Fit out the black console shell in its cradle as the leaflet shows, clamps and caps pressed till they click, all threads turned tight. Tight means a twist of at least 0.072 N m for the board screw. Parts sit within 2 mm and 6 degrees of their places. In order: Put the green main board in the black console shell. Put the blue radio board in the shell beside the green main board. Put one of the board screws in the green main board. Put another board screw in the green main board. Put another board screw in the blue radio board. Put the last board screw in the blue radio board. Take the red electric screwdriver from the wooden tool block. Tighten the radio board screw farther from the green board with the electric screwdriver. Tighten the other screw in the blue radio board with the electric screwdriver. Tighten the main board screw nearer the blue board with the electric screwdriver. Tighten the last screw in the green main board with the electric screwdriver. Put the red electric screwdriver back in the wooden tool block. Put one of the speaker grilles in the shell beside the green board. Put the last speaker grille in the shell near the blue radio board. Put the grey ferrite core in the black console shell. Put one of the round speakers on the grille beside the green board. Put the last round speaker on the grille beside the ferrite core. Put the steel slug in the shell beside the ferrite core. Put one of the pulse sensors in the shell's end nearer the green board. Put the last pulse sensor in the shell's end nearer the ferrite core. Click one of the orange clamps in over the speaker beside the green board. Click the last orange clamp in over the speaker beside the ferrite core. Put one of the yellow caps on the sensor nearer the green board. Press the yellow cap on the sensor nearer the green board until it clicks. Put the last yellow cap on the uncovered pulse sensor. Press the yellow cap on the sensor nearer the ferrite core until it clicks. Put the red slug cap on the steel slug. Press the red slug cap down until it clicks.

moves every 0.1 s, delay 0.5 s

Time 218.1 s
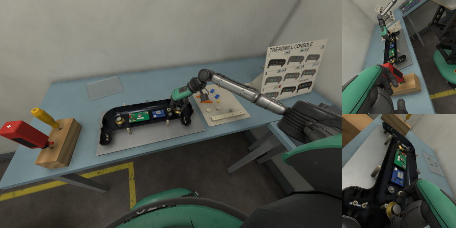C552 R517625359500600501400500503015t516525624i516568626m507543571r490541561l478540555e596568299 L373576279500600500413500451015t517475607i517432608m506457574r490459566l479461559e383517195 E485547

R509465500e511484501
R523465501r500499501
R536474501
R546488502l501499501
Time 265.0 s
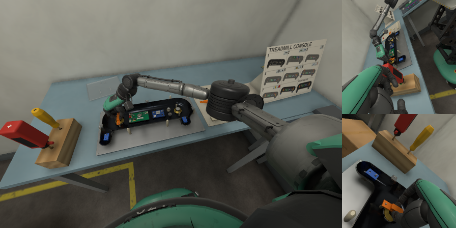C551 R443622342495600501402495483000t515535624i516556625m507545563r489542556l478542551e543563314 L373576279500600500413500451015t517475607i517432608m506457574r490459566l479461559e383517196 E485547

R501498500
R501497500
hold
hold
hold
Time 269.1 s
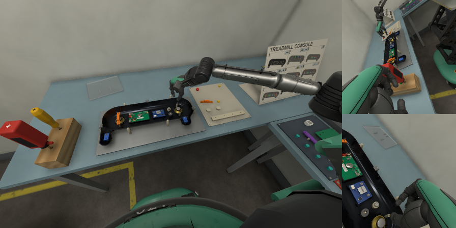C552 R516608364498600501440498580008t515530625i516563625m506543574r490540566l479539560e603548303 L373575278500600500413500451015t517475607i517432608m506457574r490459566l479461559e383517195 E485547

R542500513500518499500
R541501513500518499500
R538508513500517500500
R533520511500515500500e502501497
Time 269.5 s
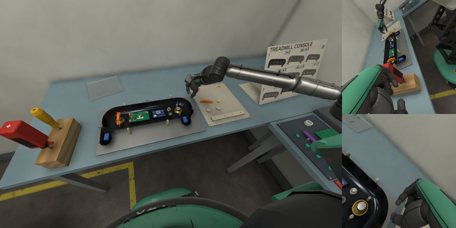C552 R534608369499600501464499593008t515530625i516563625m506543574r490540566l479539560e610546296 L373576278500600500413500451015t517475607i517432608m506457574r490459566l479461559e383517195 E485547

R523528507500510499500e499502501
R509528503
R501521500500501500500
hold
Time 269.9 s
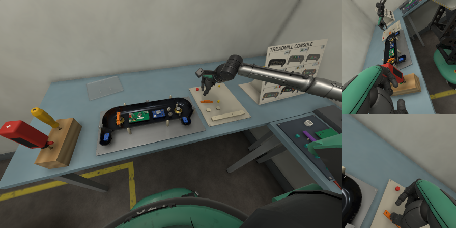C552 R552608375499600500490499600008t515530625i516563625m506543574r490540566l479539560e614545292 L373576278500600500413500451015t517475607i517432608m506457574r490459566l479461559e383517195 E485547

hold
R500499500
R500500500
R500503500t500498500i500502500
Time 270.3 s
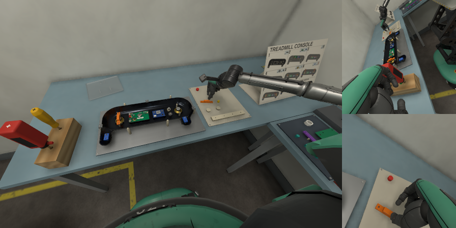C552 R560620377499600500503500600008t515530625i516563625m506543574r490540566l479539560e614547292 L373575278500600500413500451015t517475607i517432608m506457574r490459566l479461559e383517195 E485547

R500507500
R500510500500500499500
R499510500i499501500
R499510500
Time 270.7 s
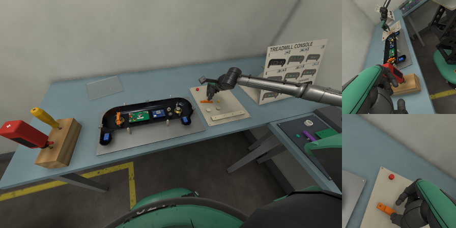C552 R560621378499600500503500600008t515530625i516563625m506543574r490540566l479539560e614547292 L373575278500600500413500451015t517475607i517432608m506457574r490459566l479461559e383517195 E485547

R500509500
R500507500
R500503500499500500500
hold
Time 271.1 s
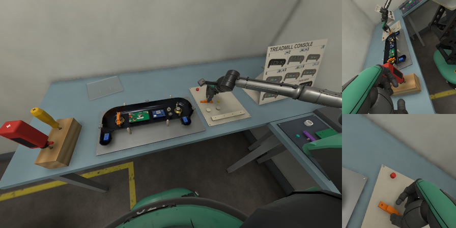C552 R560624378500600500503500600010t515528625i516564625m506543574r490540566l479539560e613548292 L373575278500600500413500451015t517475607i517432608m506457574r490459566l479461559e383517195 E485547

hold
hold
Rt500506500i501496500
hold
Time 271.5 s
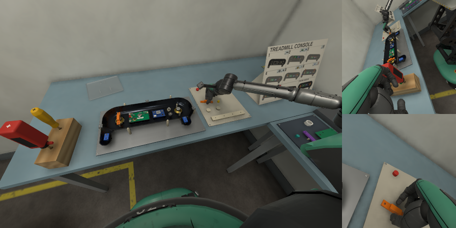C552 R560627378500600500503500600010t515528625i515565625m506543574r490540566l479539560e612550293 L373575278500600500413500451015t517475607i517432608m506457574r490459566l479461559e383517195 E485547

Rt500506500i500496500
Rt500506500i500496500
Rt500505500i500496500
Rt500501500i500497500
Rt500507498i501493498
Rt501514495i502487495m500500497r500500497l500500497
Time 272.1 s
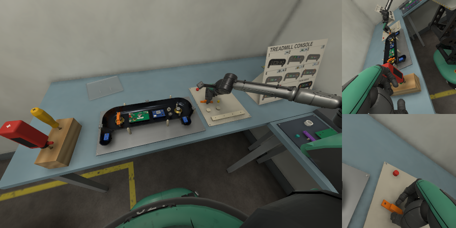C552 R560627378500600499503501600005t515532625i516562625m506543574r490540566l479539560e612550293 L373575278500600500413500451015t517475607i517432608m506457574r490459566l479461559e383517195 E485547

Rt502520492i503482493
Ri503483493m500500497r500500497
Rt502519493i503482493m500500497r500500497l501501498
Rm500500497l501501498
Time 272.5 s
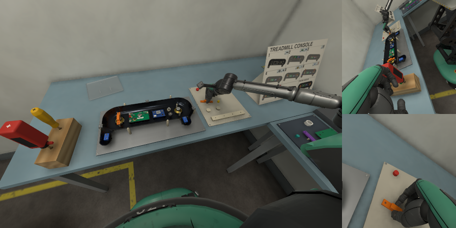C552 R560627378500600499503501600001t515535625i516560626m506543574r490540566l479539560e612550293 L373575278500600500413500451015t517475607i517432608m506457574r490459566l479461559e383517195 E485547

R500499500m500500497r500500497l501501498
R500497500m500500497r500501497l500500498
R500494500
R500492500m500500497r500501497l500500498
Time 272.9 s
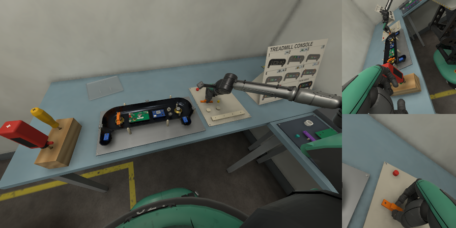C552 R560627378500600499503501600000t515537624i516558625m506543571r490540563l479540557e612550293 L373575278500600500413500451015t517475607i517432608m506457574r490459566l479461559e383517195 E485547

R500485500
R500473500m500500497r500501498l500501498
R497465498500496500500
R492465496500489500500
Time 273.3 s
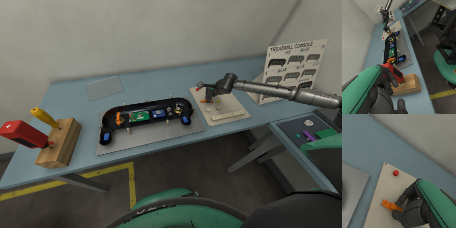C552 R560627378500600499503501600000t515537624i516558625m506544568r490540560l479541554e612549293 L373575278500600500413500451015t517475607i517432608m506457574r490459566l479461559e383517195 E485547

R488473494500484500500m500501499r499502499
R485484493500482500500
R485491494500482500500
R485496494500481500500
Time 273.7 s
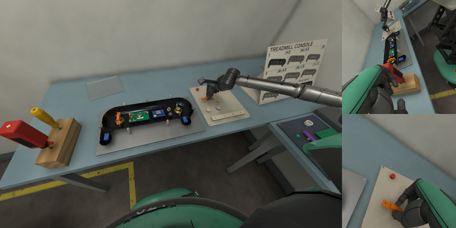C552 R559618378500600500502500600000t515537624i516558625m506544564r490541557l478541552e614546291 L373575278500600500413500451015t517475607i517432608m506457574r490459566l479461559e383517195 E485547

R485498493500481500500
R485500493500482500500
R485500493499482501500
R486500493499481501500
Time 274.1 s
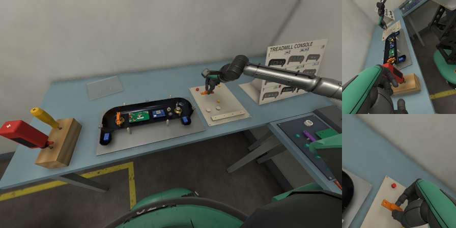C552 R554608375501600500478500598000t515537624i516558625m506545563r490543556l478541551e616544290 L373575278500600500413500451015t517475607i517432608m506457574r490459566l479461559e383517195 E485547

R486499493500481500500
R485500493500482500500e496499505
R485500493500482500500e495499506
R485499494500481500500e494501507
